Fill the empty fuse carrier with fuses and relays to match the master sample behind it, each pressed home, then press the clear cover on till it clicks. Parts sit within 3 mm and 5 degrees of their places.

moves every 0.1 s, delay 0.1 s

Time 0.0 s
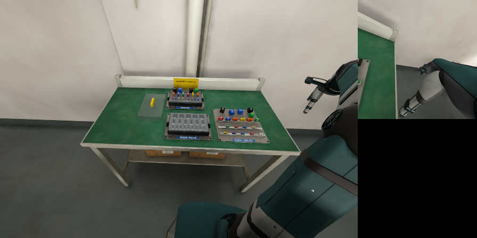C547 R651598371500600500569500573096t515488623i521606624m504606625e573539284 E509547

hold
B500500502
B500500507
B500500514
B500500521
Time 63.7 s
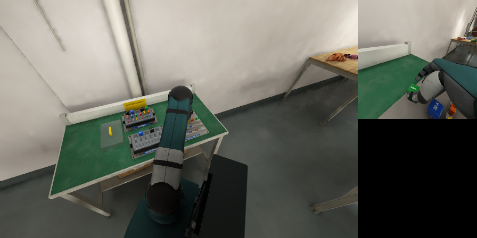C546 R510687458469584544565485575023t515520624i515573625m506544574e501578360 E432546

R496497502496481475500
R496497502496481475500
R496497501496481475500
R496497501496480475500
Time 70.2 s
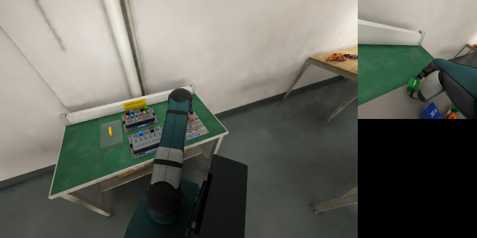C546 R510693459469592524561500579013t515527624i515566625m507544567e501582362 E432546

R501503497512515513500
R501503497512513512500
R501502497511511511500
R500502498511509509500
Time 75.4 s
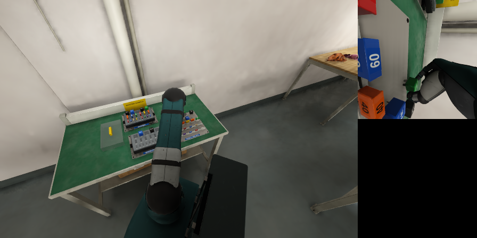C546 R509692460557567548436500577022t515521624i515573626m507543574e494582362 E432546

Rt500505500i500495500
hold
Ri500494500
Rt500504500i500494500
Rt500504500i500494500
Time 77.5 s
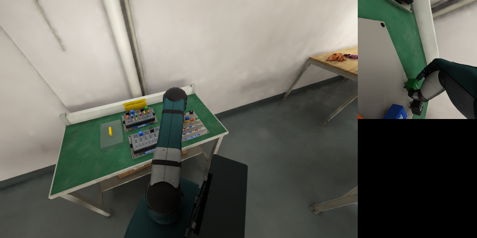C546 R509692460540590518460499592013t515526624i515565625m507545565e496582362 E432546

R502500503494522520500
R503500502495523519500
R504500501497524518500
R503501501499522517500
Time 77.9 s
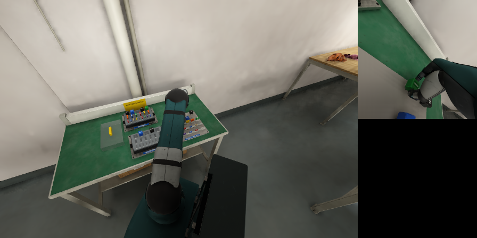C546 R509692460515599501494500600014t515526624i515566625m507544566e498584363 E432546

R502501501500519514500m499500501
R502500500501511508500t500504499
R501500500501502501500
R499500500500492494500
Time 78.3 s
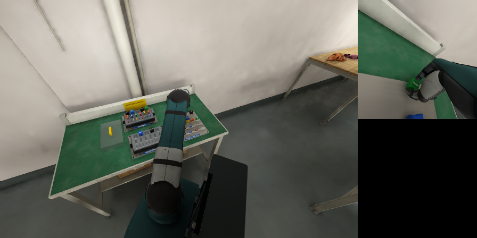C546 R510692460502600500512499599014t515526624i515565625m506544567e499585363 E432546

R497501500499486490500
R498501500500490493500
R499500500500496497500
R500500500
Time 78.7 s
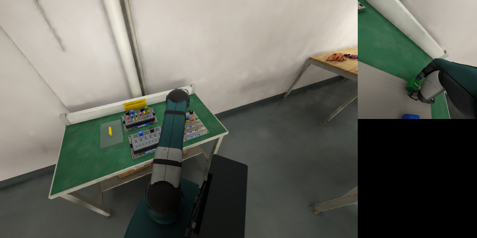C546 R509692460512599501498499600014t515526624i515565625m506544567e498585363 E432546

hold
R500499500t500506499i500495499m500500501
R500493500t501510498i501491498m500500499
R500486500t501511498i501490498m500500498
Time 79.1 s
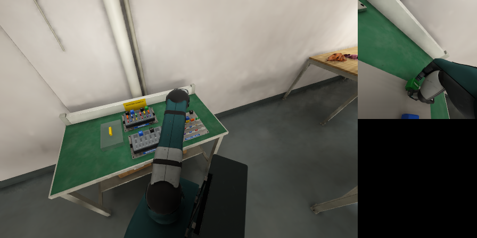C546 R509691460512599501498500600013t515527624i515566625m506544567e498584362 E432546

R500477500i502489497m500500497
R498470499m500500497
R493467493500499500500m500501498
R487468486500498500500i501490497m500501498
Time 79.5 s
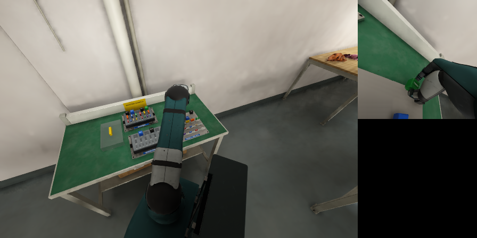C546 R508679459512599501497499600013t515527624i516565625m506544564e497575359 E432546

R478474478500497500500
R470482471500496500500
R466491466499495500500
R465497465499494500500
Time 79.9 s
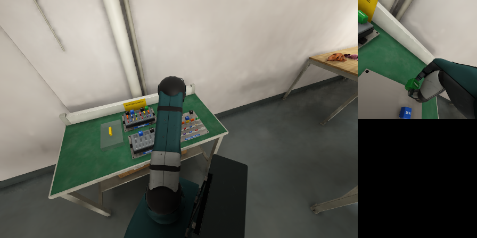C546 R496671447512599502491499600013t515527624i515565625m506545563e492562350 E432546

R464500465499494500500
R463501464499494500500
R463500464500493500500
R463500465500493500500
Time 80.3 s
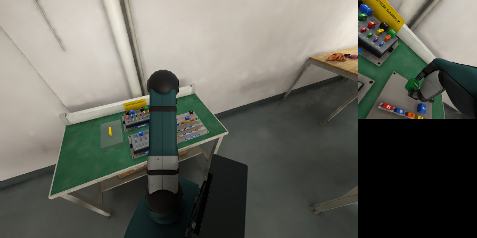C546 R481671432512599504481499598013t515527624i515565625m506545563e486553343 E432546

R463500465499492500500
R463500465499492500500
R466501468499493500500
R471504473499494500500
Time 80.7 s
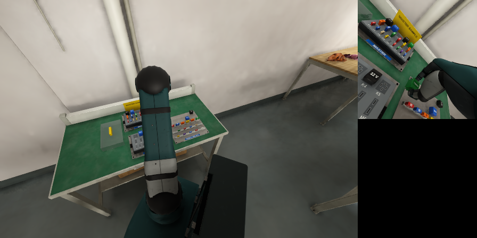C546 R466671417512599505470499595013t515527624i515565625m506545563e480548336 E432546

R479512481500495500500
R487518489
R492518495499499501500
R496513497
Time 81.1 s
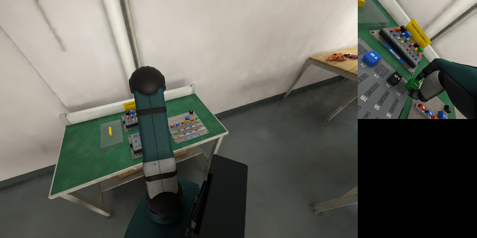C546 R460677411511599505465499594013t515527624i515565625m506545563e477550337 E432546

R498507498
hold
hold
hold
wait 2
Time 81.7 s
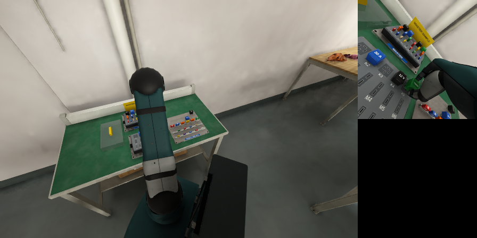C546 R459679411511599505465499594013t515527624i515565625m506545563e476551339 E432546

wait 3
R501502501501499500500
R501504501502499499500
R501504500
R500504500
R500503500
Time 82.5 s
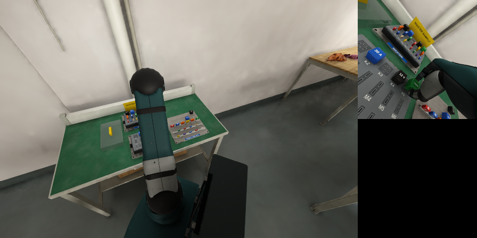C546 R460680411511599506464498593013t515527624i515565625m506545563e476552340 E432546

R500502500
R500502500
R500502500
R500503500
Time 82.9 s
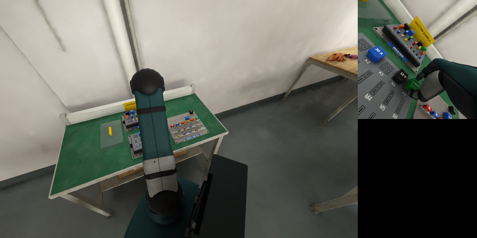C546 R460681411511599506464498593013t515527624i515565625m506545563e476552340 E432546

R500503500
hold
hold
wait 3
R499504499500500500500t502520493i503482494m500500501
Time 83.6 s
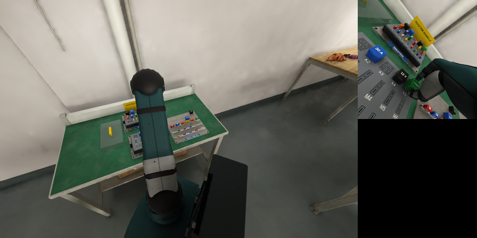C546 R460682411511599507464498593013t515527624i515565625m506545563e476552341 E432546

R499506499t503532487i505470487
R499507499t504537483i506465483
R500508499t504536484
R500509499m500500499
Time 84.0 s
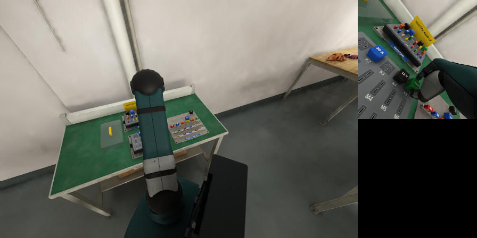C546 R459683411511599507464497593011t515529623i516565625m506545564e476553342 E432546

R499510500
R499512500
R499513499i506464482
hold
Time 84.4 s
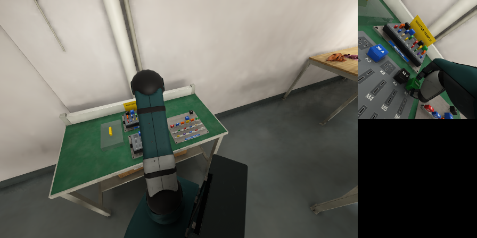C546 R459684412511599507464497593011t515529623i516565625m506545563e475554343 E432546

hold
R500509500
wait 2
R500504500t502519494i503481493
R500500501t501500500i500499500
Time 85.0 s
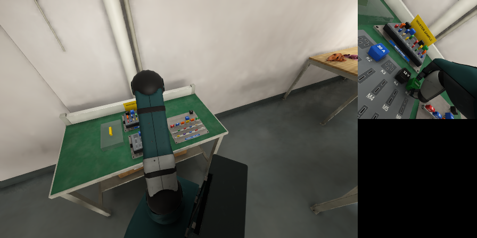C546 R459684411511599507464497593011t514528624i515565625m506545563e475554343 E432546

R500500501t500498500i500502500
Rt500496500i500504500
Rt500495500i500506500m500500502
R500500500t500495500i500507500m500499506
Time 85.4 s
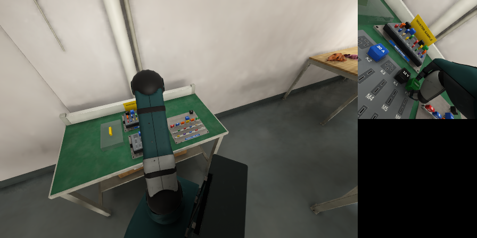C546 R459684411511599507464498593018t515524624i515568625m506545563e476554342 E432546

R500498500i500503500
R500495500t501499500m500500506
R500492500m500500506
R500491500
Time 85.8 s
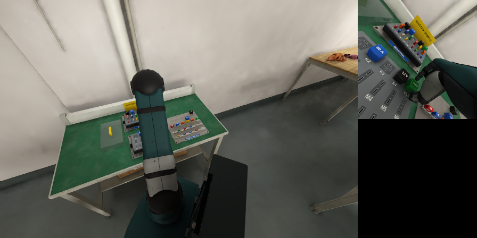C546 R459682411511599507464498593022t515521624i515572625m506544570e476553341 E432546

R500494499m500500502
Rm500500502
hold
hold
R506493503500504502500
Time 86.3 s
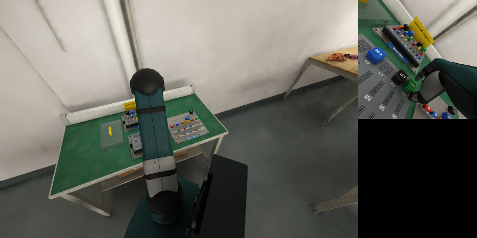C546 R459681411511599507464498593022t515521624i515572625m506544574e476552340 E432546

R513486506501510505500t500499500i500501500
R524488510502517510500
R534495514503523513500
R540499516504526515500
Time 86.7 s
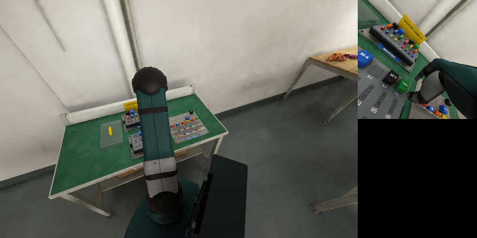C546 R467676414502600507483493598023t515521624i515573625m506544574e481550339 E432546

R542500517505527516500
R543500516506527517500t500500501
R543501515506527517500
R544502516507526517500
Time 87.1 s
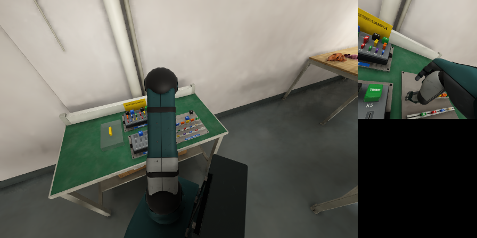C546 R483676422481597518527487595023t515520624i515573625m506544574e490553342 E432546

R544502516508525517500
R545502515509525518500
R545502515509525519500
R543503515509523518500
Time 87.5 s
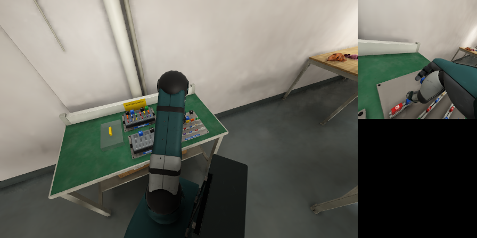C546 R501676430466585540564490576023t515520625i515573625m506544574e498558347 E432546

R541504514509521516500
R535511511508516513500
R527518508506511508500
R517519506503506504500
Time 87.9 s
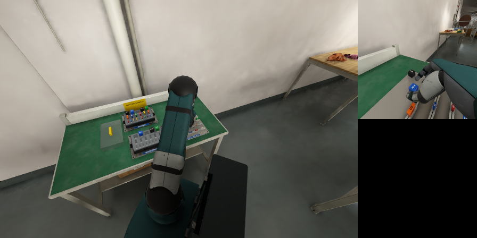C546 R517679436462571559584499555023t515520625i515573625m506544574e505566352 E432546

R510515503
R505508500
hold
hold
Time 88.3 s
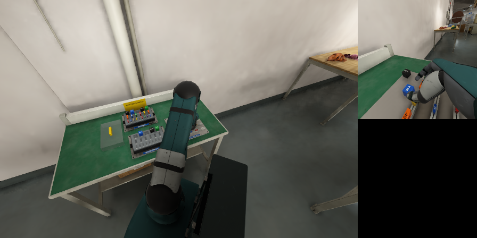C546 R520684438463569562586500551023t515520625i515573625m506544574e507570354 E432546

R501500500500500500500
hold
hold
hold
R496504506500499500500
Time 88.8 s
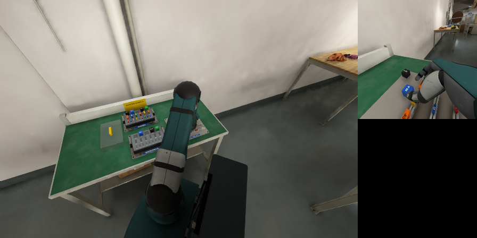C546 R521684438463569562586500551023t515520625i515573625m506544574e507570354 E432546

R493508512500498500500
R492511513500498500500
R494512511500498500500
R497511506
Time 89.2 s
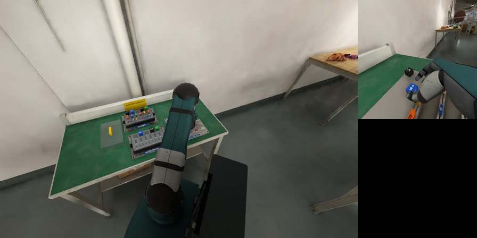C546 R518688442462570561585500553023t515520625i515573625m506544574e506575357 E432546

R499509502
R500505500
hold
R500500500
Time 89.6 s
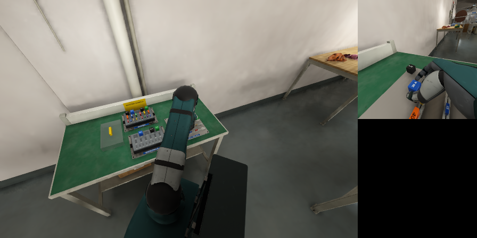C546 R517692443461569561584500554023t515520625i515573625m506544574e506577358 E432546

Rt500506500i500496500
hold
Rt500506500i500496500
Rt500505500i500496500
Rt500505500i500496500
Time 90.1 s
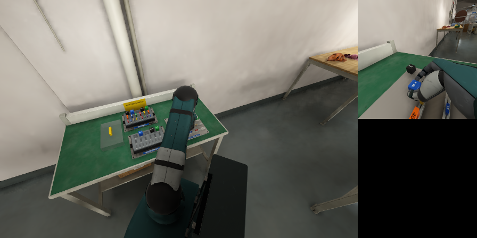C546 R517692443461569561584500554015t515526625i516569625m506544574e506577358 E432546

Rt500501500i500498500
Rt500504499i500497499
Rt500508497i500493498m500500497
Rt501511497i501490498
